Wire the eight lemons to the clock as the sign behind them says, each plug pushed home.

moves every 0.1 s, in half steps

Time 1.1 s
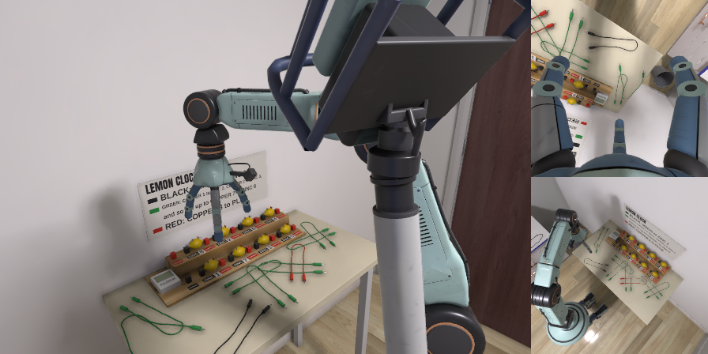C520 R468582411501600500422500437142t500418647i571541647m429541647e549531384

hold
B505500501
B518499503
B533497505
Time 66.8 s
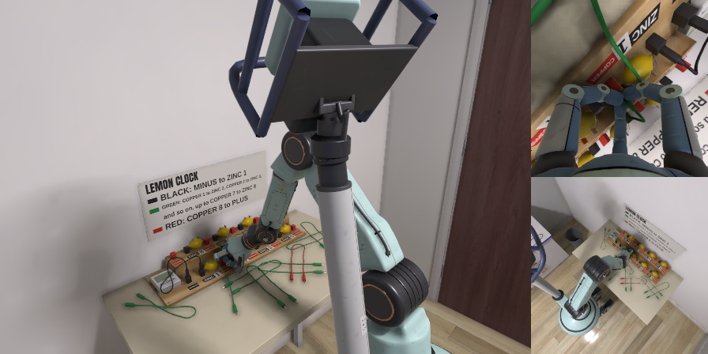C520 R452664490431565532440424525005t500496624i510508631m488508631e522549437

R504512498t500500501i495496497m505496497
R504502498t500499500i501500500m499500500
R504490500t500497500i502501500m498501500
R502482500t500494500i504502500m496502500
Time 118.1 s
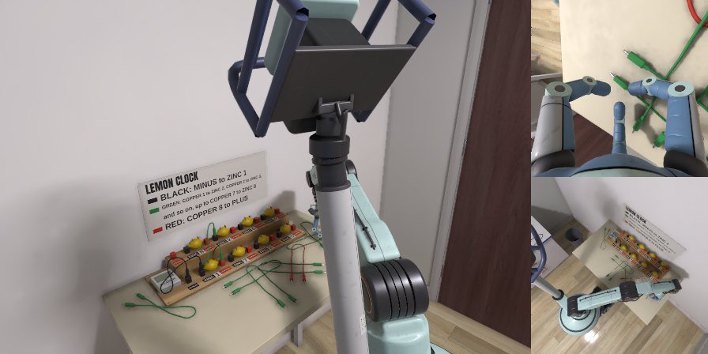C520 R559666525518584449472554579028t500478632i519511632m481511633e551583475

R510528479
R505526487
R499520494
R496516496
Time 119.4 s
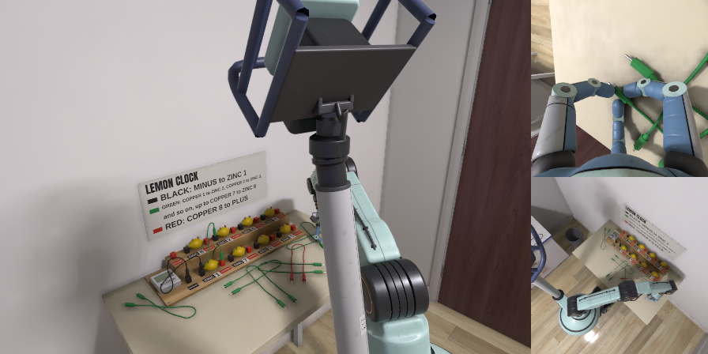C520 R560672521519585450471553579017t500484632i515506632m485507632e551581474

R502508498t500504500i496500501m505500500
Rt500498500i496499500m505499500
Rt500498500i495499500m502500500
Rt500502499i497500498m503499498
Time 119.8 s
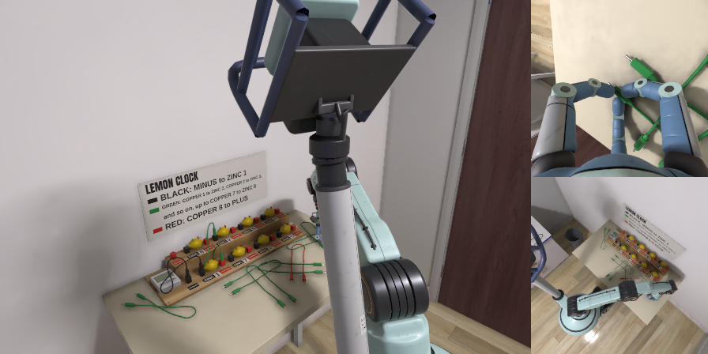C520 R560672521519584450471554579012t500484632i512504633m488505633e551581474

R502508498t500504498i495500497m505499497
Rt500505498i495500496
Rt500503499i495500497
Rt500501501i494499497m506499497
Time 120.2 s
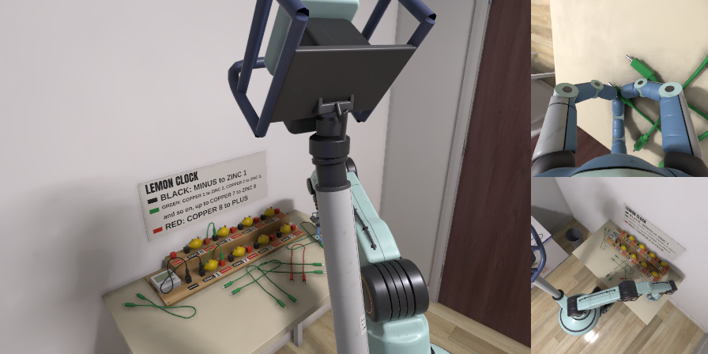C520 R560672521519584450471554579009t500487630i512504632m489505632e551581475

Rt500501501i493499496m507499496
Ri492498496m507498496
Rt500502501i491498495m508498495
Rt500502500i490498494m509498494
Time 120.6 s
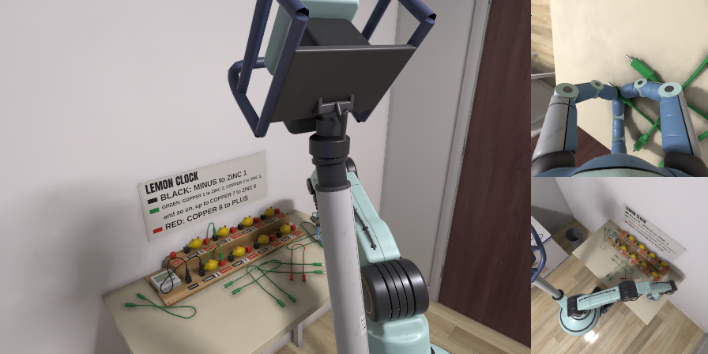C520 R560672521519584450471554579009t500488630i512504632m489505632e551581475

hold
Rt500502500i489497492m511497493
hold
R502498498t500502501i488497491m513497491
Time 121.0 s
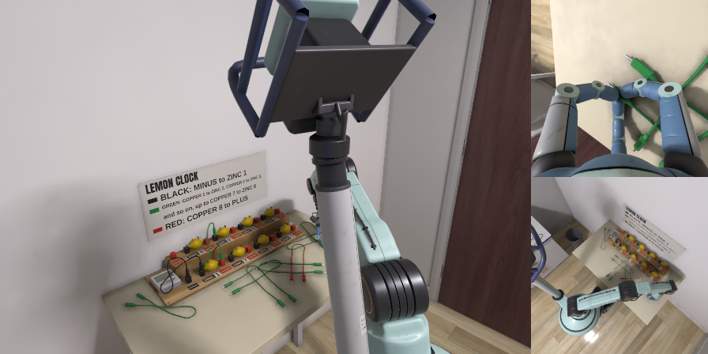C520 R560672521519584450471554579007t500489629i512504632m489504632e551581475

R500482498
R500456500502500500500t500502501i485496489m514496490
R498434500506502501500
R498414496512504503500m514496489
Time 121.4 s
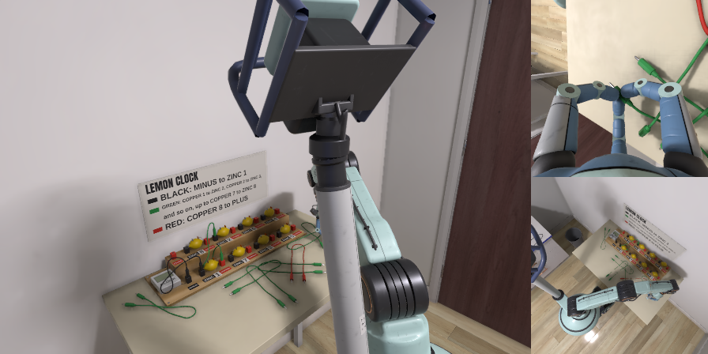C520 R560662520518586452471551581007t500490629i512504632m489505632e551576472

R495398493517504504500i486497490
R491378491525504505500m515496489
R489368489529506507500t500501501i485497489
R488360487533508508500
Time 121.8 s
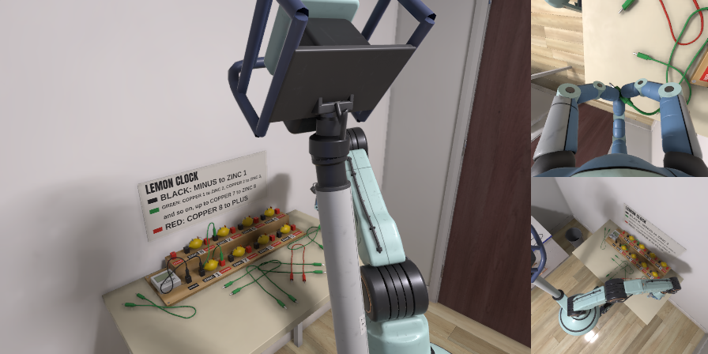C520 R558635519513594469473533590007t500490629i512505632m489506632e551555457

R488362487537508508500
R489362489539510508500
R491358489541510509500
R495362491543510509500
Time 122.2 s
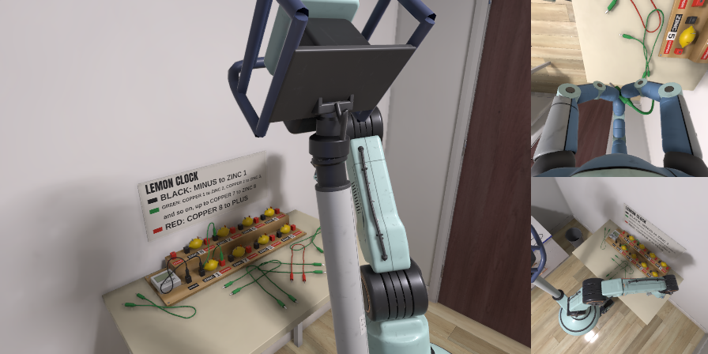C520 R555605517505600499478502598007t500490629i512505632m489506632e552537434

R497362492545510509500
R497362492545510509500t500500502i484498488m515496488
R497362494545508509500
R500364496543508507500
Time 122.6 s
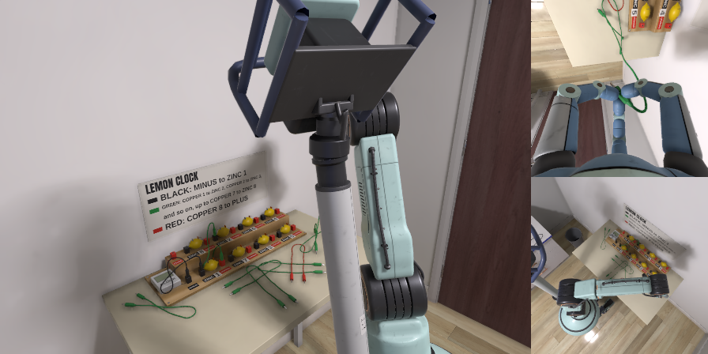C520 R555575517500595533486468594007t500490630i512505632m489506632e552528413

R500364496543506505500
R500362496541506503500
R497362494534504502500
R498366496524502501500t500500501m515497488
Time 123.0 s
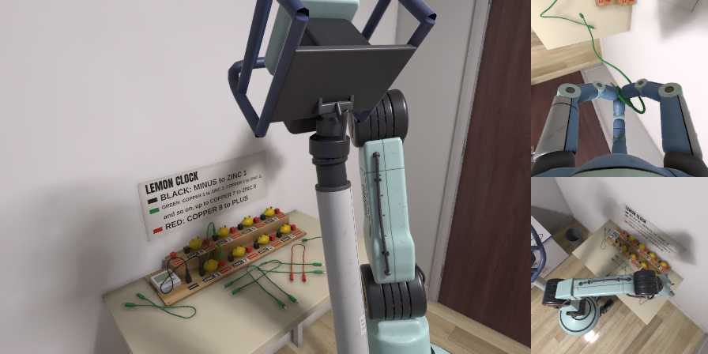C520 R554545516499582557490443582008t500490631i512505632m489506632e551526401

R498368500
R500384502
R500402504500500500500t500500501
R500430502
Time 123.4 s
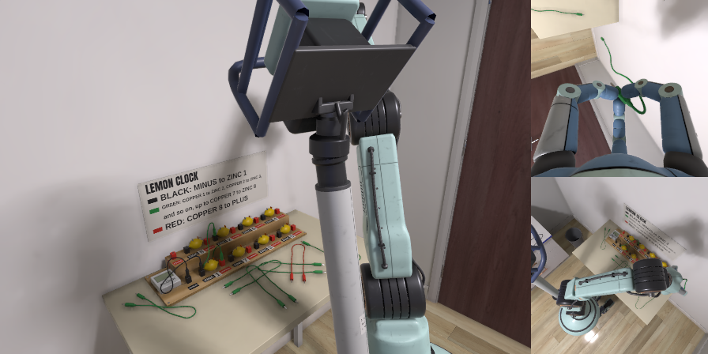C520 R554520516499580559491441580008t500489631i511505632m489506632e553528413

R500454500m516497488
R500474502i484498487
R500490502t500500501
hold
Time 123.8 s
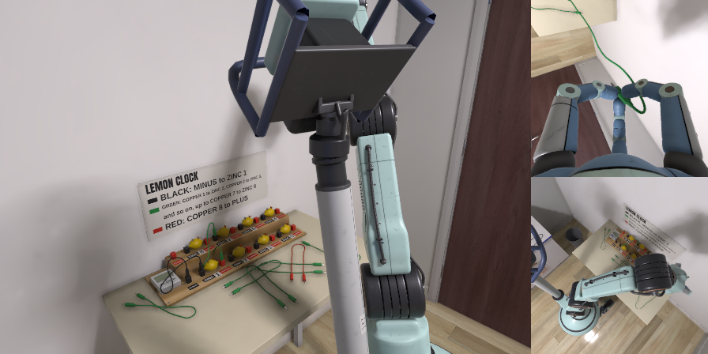C520 R554516516499580559491441580008t500489631i512506632m489506632e555531423

hold
R500500500
hold
hold
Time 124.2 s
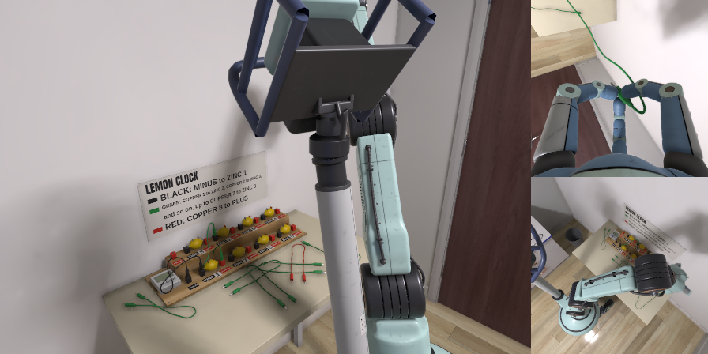C520 R554515516499580559491441580008t500489632i512506632m489506632e555531423

hold
hold
hold
hold
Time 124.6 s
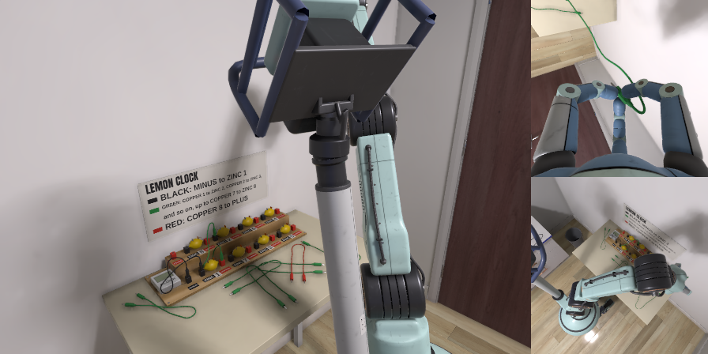C520 R554516516499580559491441580008t500489632i512506632m489506632e555531423

hold
hold
hold
hold
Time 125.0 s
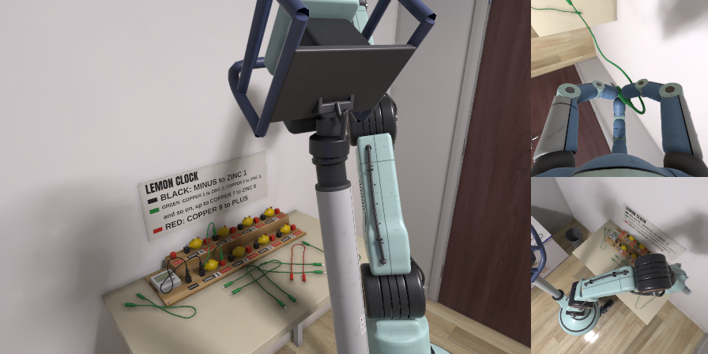C520 R554516516499580559491441580008t500489632i512506632m489506632e555531423

hold
hold
hold
hold
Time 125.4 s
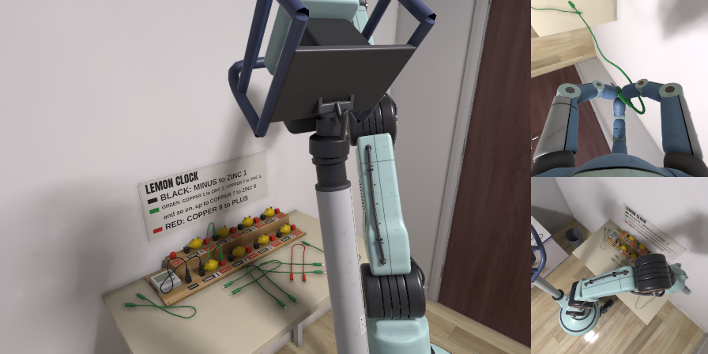C520 R554516516499580559491441580008t500489632i512506632m489506632e555531423

Ri483498488
hold
hold
hold
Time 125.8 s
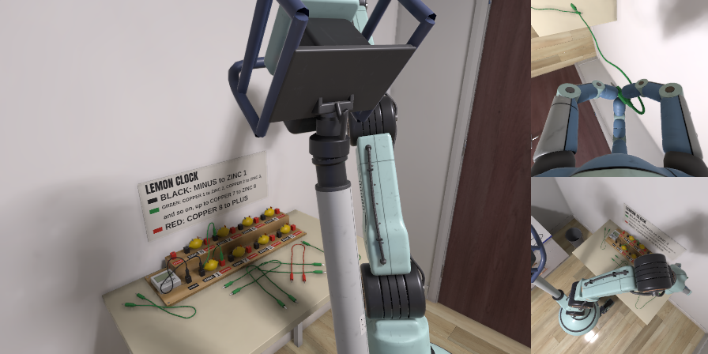C520 R554516516499580559491441580008t500489632i512506632m489506632e555531423

hold
hold
hold
hold
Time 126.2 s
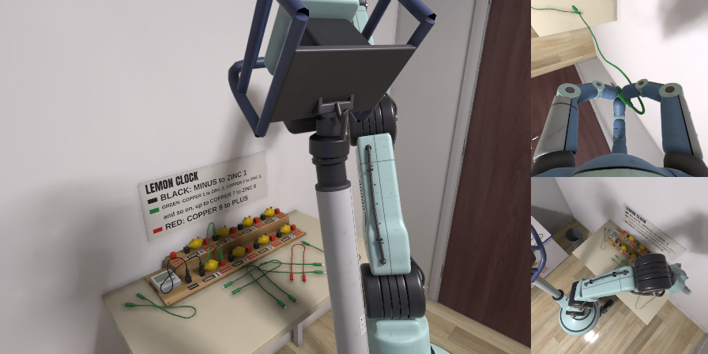C520 R554516516499580559491441580008t500489632i512506632m489506632e555531423

hold
hold
hold
hold
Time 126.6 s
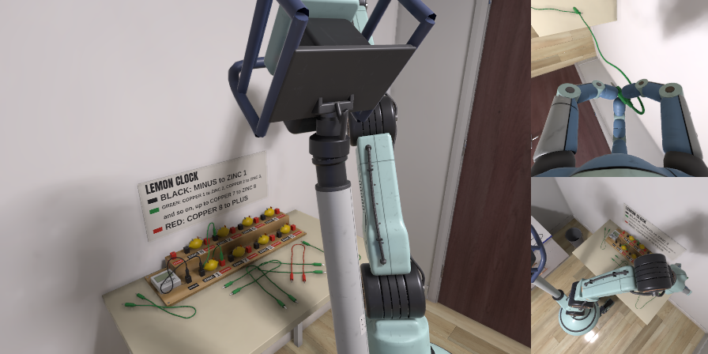C520 R554516516499580559491441580008t500489632i512506632m489506632e555531423

hold
hold
hold
hold
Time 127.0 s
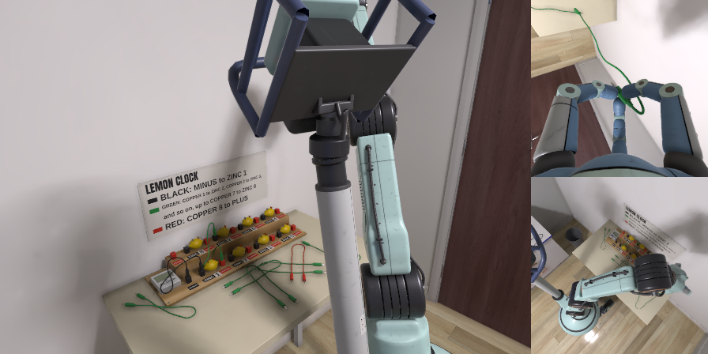C520 R554516516499580559491441580009t500489632i512506632m489506632e555531423

hold
hold
Rm515497489
hold
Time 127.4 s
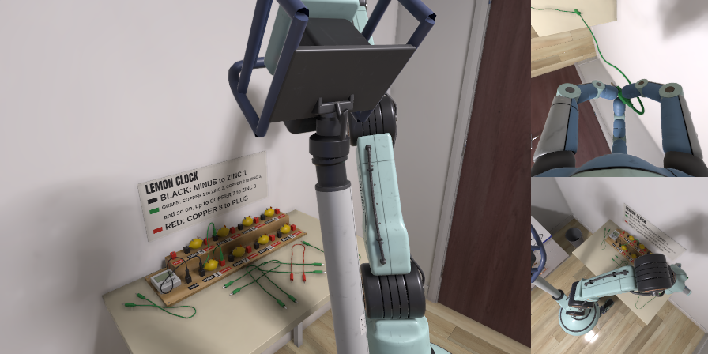C520 R554516516499580559491441580009t500489632i511506632m489506632e555531423

hold
hold
hold
hold
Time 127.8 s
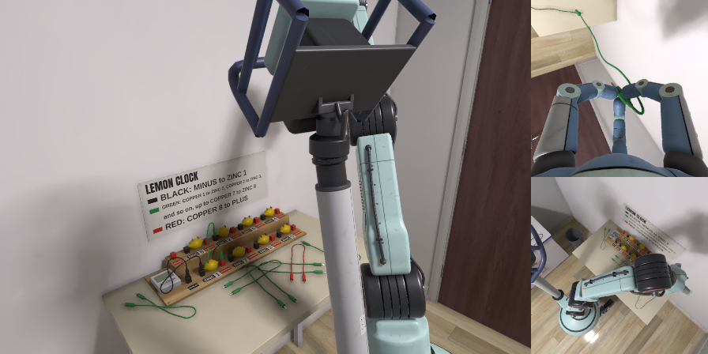C520 R554516516499580559491441580009t500489632i511506632m489506632e555531423

hold
hold
hold
R474514481500498500500
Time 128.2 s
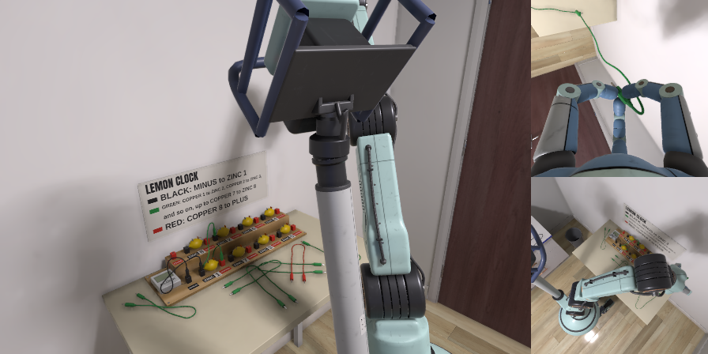C520 R554516516499581559491441580009t500489632i511506632m489506632e555531423

R449530460500496500500
R437546445502494500500
R439564447500494500500
R442584452500494500500
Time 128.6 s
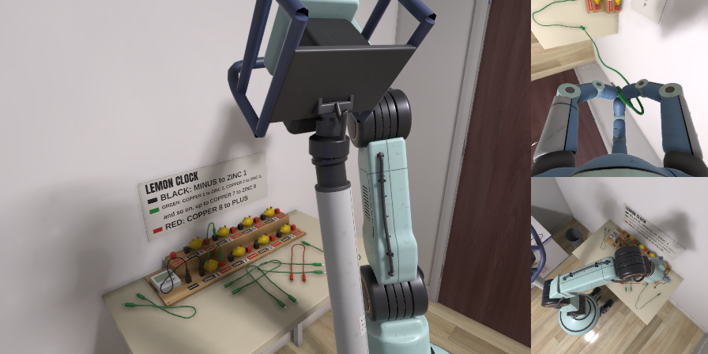C520 R542526507497580560488440579009t500489632i511506632m489506632e551526399

R440598453500494500500
R440606449498494502500
R440608449498494502500
R440608451498494500500
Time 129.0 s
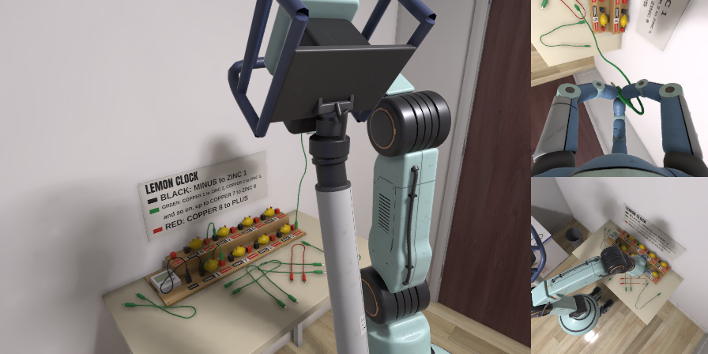C520 R528551495494580560484440578009t500489632i511506632m489506632e557525380

R440608451498492500500
R440606451498492500500
R441606457498494500500
R442606485495496494500
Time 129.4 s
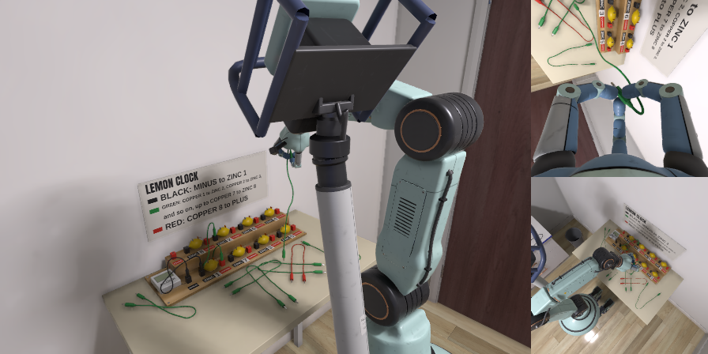C520 R515574485492580559480440578009t500489632i511506632m489506632e568526376

R446604516493496489500
R444606537494498487500
R442604541501498488500
R435596544509496491500
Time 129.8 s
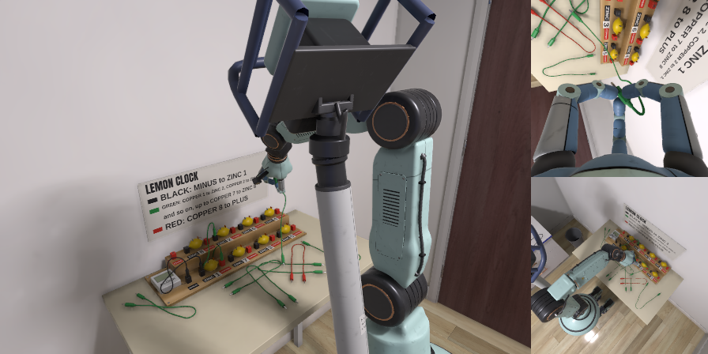C520 R505594492499582558474444579009t500489632i511506632m489506632e560525391

R427582551513496494500
R418568560518494500500
R413554566521492508500
R411544569519492512500
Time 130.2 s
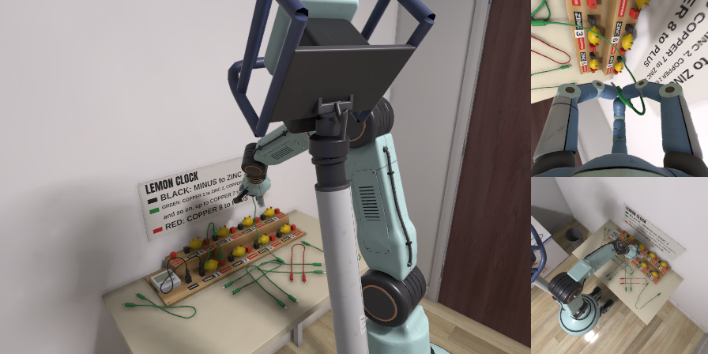C520 R485610506496573568471434569009t500489632i511506632m489506632e546528407

R410542571520492516500
R410546573516490516500
R416550570512490517500
R431566564508490513500
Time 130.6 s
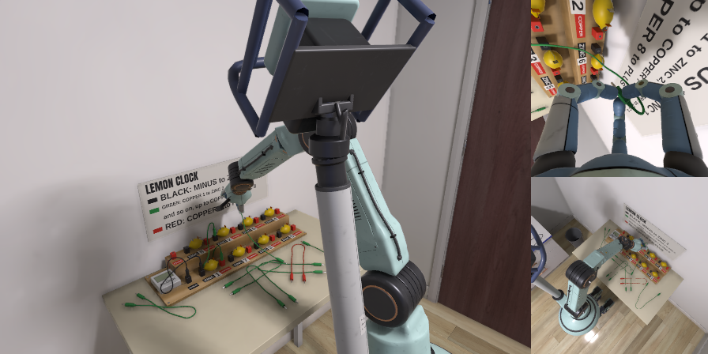C520 R465621521484565574474425560009t500489632i511506632m489506632e531536421

R448584554503492510500
R472584537499494506500
R489576523496496502500
R498562514496498500500
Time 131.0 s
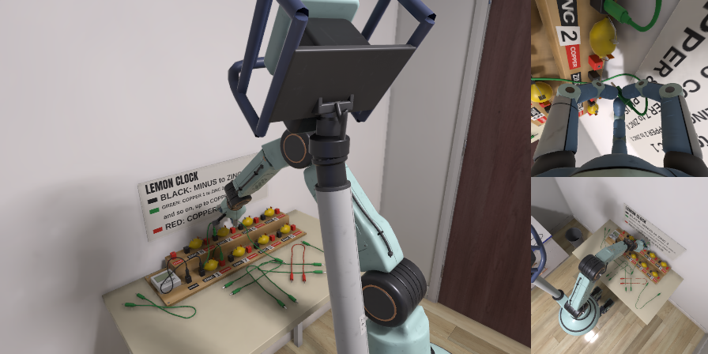C520 R459639528479566572474425561009t500489632i511506632m489506632e522546432

R499546510
R499524506
R500508502
hold
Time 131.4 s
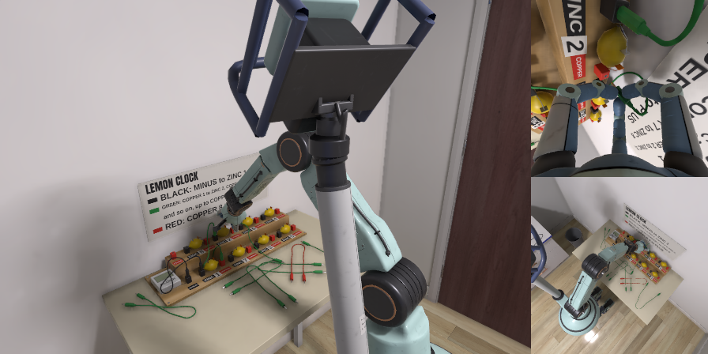C520 R459644529479566572474425561009t500489632i511506632m489506632e519549435

hold
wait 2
R500502500
R500510502500502502500
R500520504
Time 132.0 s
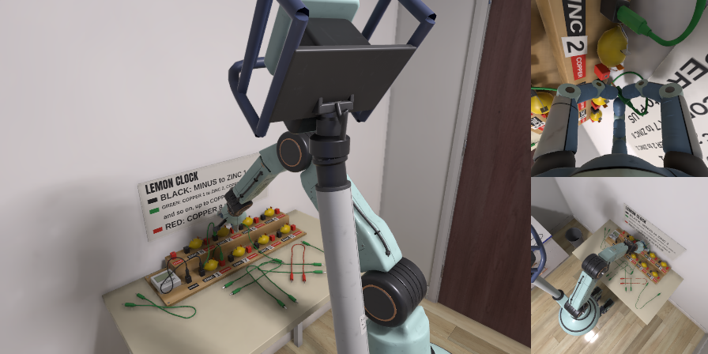C520 R459644529479566572474425561009t500489632i511506632m489506632e519549435

R500520504
R501514506500502500500
R503510508
R503510506
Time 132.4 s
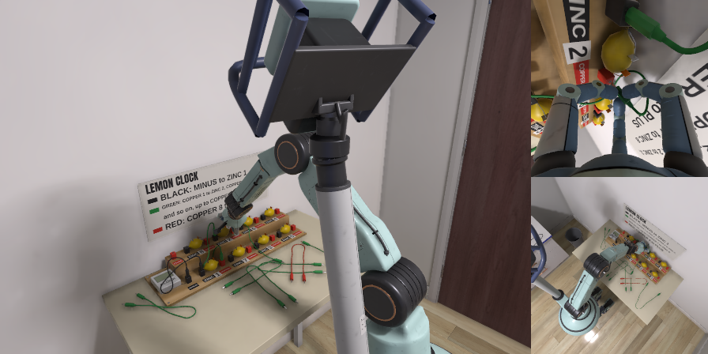C520 R459648530480566572476425562009t500489632i511506632m489506632e518551437

R500512502
R500512500i484497489
R500510500
hold
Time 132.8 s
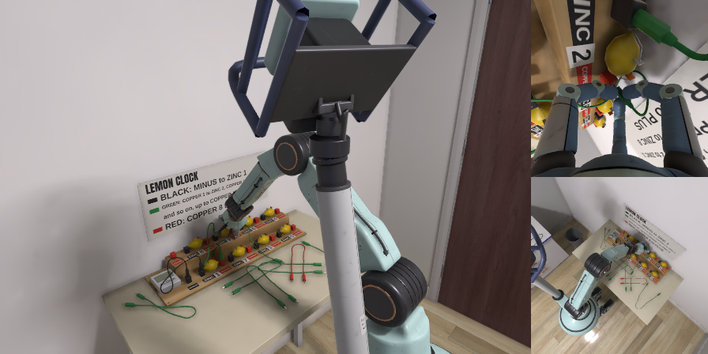C520 R460650530480566572476425561009t500489632i511507632m489507632e517552437

hold
hold
hold
hold
R498508500
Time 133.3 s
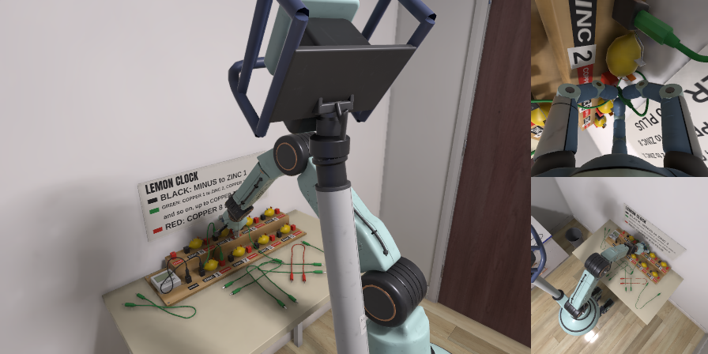C520 R460650530480566572476425562009t500489632i511507632m489506632e517552438

R498518500502500498500t500505497i478492481m521494483
R498524500i477491479m522493481
R500528500i480492482
R500530500m521492482
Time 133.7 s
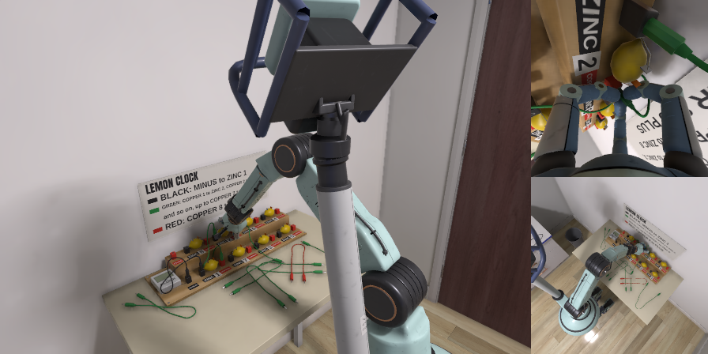C520 R459653530480565573475424560007t500493628i510509632m489508632e516553438

R500532500t500507495i483487485m518488485
R500532500t500505496m518487485
hold
Rt500502499
hold
R498526500t500501500i486489490m514490490
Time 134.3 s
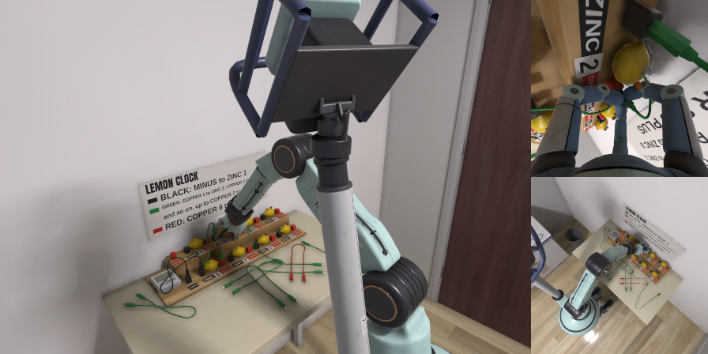C520 R459653530480564574476424560005t500497625i511509631m489509631e516554439

R498518500t500501500i495496497m505496497
R498506500t500499500i501500500m499500500
R500496500t500496500i503501500m498501500
R500488500t500494500i504503500m496503500
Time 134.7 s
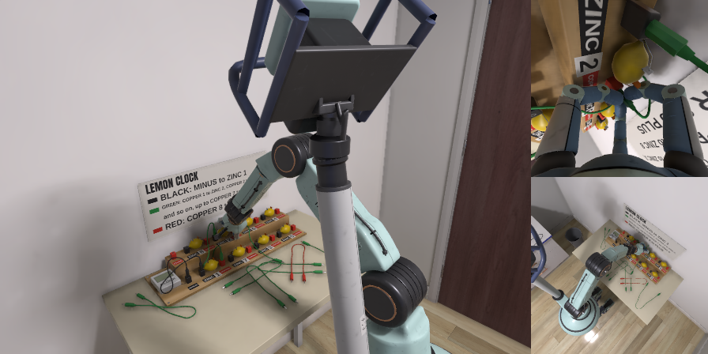C520 R459653530480565573475425561007t500496625i512510631m487509631e516553438

R498488502t500487505i509504501m492504501
Rt500487506i507502501m491504501
Rt500489506i504500501m496500501
Rt500494503
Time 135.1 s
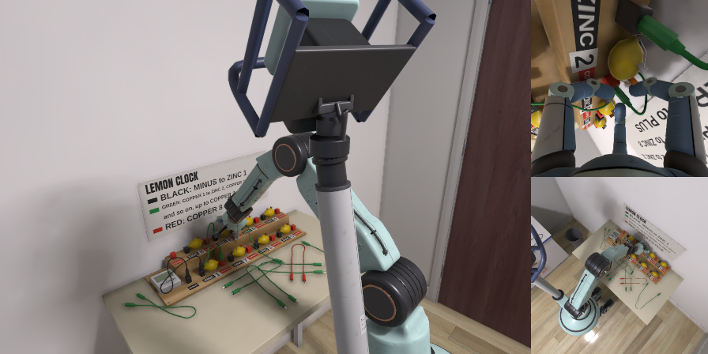C520 R459651530480566573475425561027t500482630i519512632m479513632e516553438

R502498498t500497502i500499500
R505484487t500497501m501499500
R507468473
R513456458
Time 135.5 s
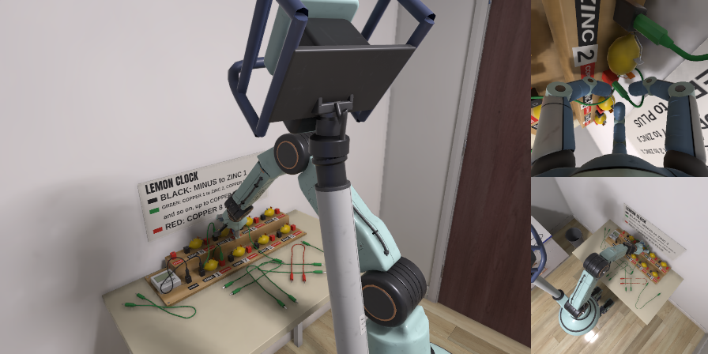C520 R460648527480566573475425561029t500478632i519511632m481511633e518550435

R522448449502500496500
R540448443501502478500
R556458441501504458500
R563480450493506442500
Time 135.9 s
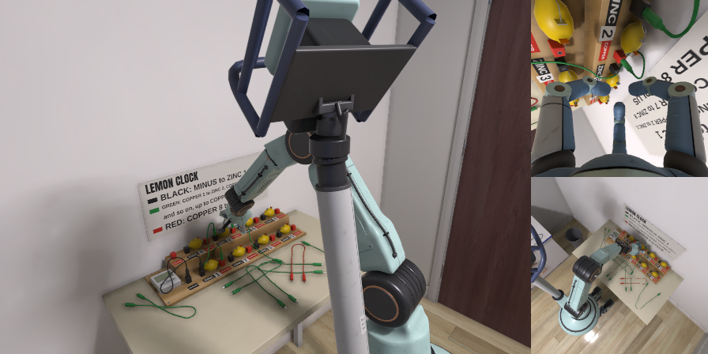C520 R469637516491567574464429560029t500478632i519511632m481511632e525541425

R562502461482508436500
R557522469466508435500
R550534476455508441500
R544540481446508450500
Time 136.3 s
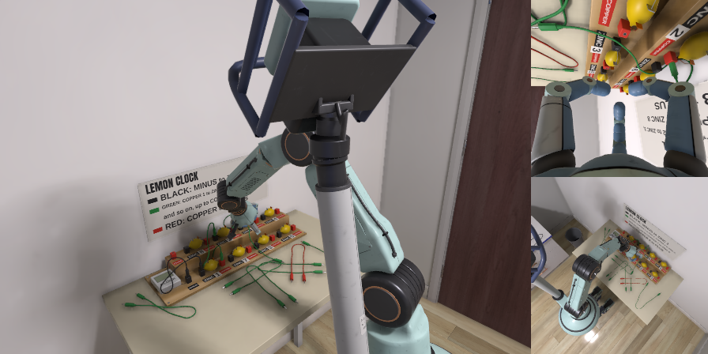C520 R482640508527577558442465573029t500478632i519511632m481511632e521543427

R537544486439506461500
R533546488435504473500
R531548490429502482500
R531548490429500492500
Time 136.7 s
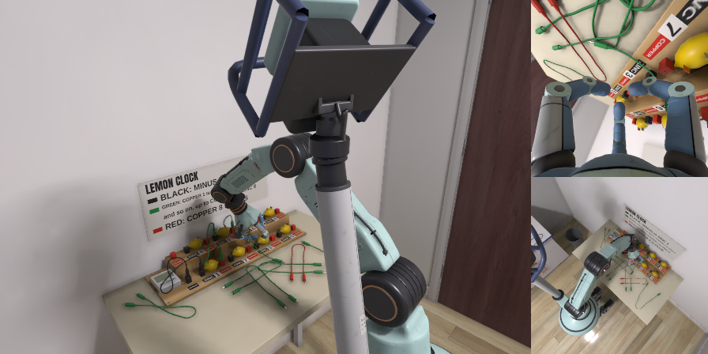C520 R490650504547587517441516579029t500478632i519511632m481511632e515555439

R531548490432500500500
R529544493440500507500
R527542493447500510500
R525538493457500511500
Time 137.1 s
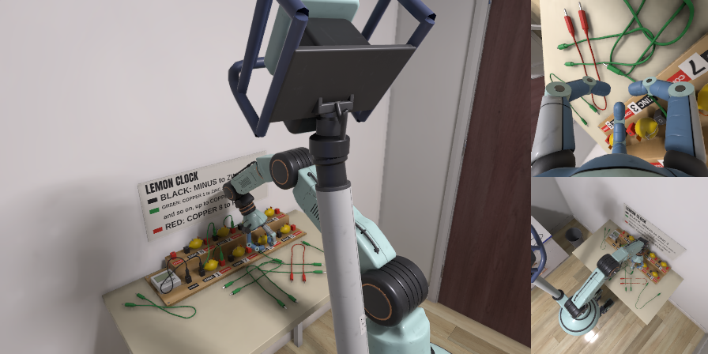C520 R496660500544587476440548564029t500478632i519511632m481511632e515568452

R521532493469500510500
R513516494485500506500
R504504498
R500500500
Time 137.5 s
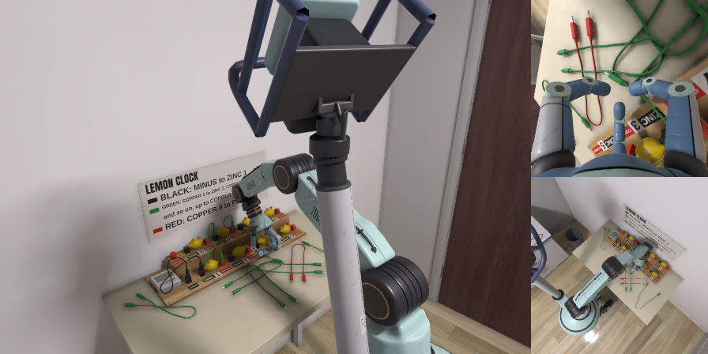C520 R499664499540584464438554557029t500478632i519511632m481511632e516572457

R500502500500500500500
R502502500500498500500
R511506495500492498500
R523514489500484498500
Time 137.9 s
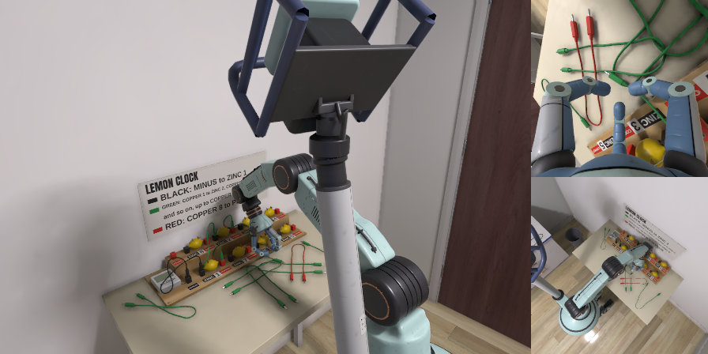C520 R500664499541584465436554555029t500478632i519511632m481511632e516572456

R527522487500480500500
R523526489500480500500
R515526492500488500500
R507526495
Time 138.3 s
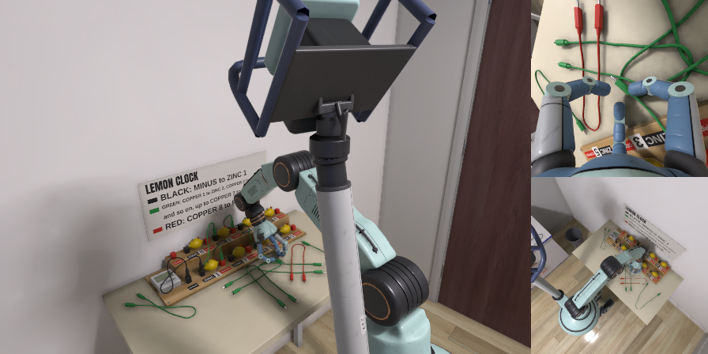C520 R505669497545584470430554547029t500478632i519511632m481511632e516570455

R504520498500498500500
R502516498
R502514500
Ri500502502
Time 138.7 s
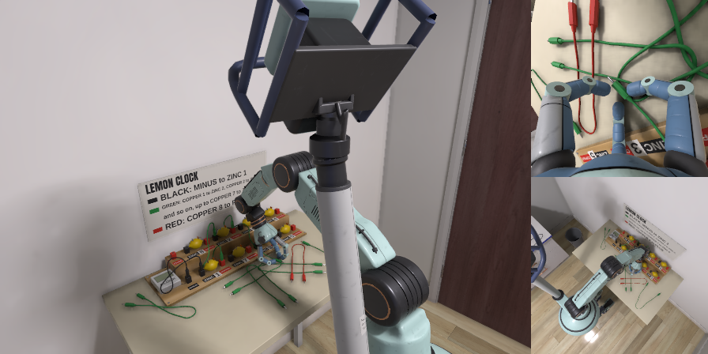C520 R505672497545584471429553546027t500478632i519509631m481509631e516570455

Ri500503503m500503502
Ri500504503
Rm500504502
Ri500505503
